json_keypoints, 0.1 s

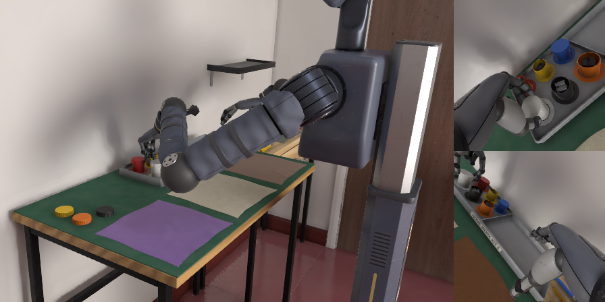R 496 -283 122, 27 12 -96, 87 41 29, 96, tips 15 -12 123, 21 106 124, 4 106 125, -13 107 122, -28 104 102. L 593 76 67, -1 -7 -100, -98 21 0, 37, tips 15 -20 124, 24 -72 125, 5 -72 125, -10 -43 56, -22 -42 51. Base. Camera -226 1129 541, 45 -84 -31, -87 -49 5
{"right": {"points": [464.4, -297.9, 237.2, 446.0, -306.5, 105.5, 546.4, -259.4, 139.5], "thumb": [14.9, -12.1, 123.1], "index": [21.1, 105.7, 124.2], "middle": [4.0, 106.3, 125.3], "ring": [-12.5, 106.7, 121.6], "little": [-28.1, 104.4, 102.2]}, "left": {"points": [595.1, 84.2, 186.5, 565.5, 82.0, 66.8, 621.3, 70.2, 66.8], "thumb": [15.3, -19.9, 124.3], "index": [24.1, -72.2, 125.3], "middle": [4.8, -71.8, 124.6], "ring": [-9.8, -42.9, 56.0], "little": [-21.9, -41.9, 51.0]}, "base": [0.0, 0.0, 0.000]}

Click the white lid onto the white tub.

{"right": {"points": [464.5, -298.1, 236.9, 446.1, -306.7, 105.1, 546.5, -259.6, 139.2], "thumb": [14.9, -12.0, 123.1]}, "left": {"points": [595.3, 84.1, 190.3, 572.7, 80.4, 70.6, 614.3, 71.6, 70.6], "thumb": [18.3, -55.9, 112.3], "index": [22.1, -53.2, 120.3], "middle": [5.8, -54.8, 118.6], "ring": [-9.9, -43.1, 56.0], "little": [-21.6, -41.9, 50.9]}}
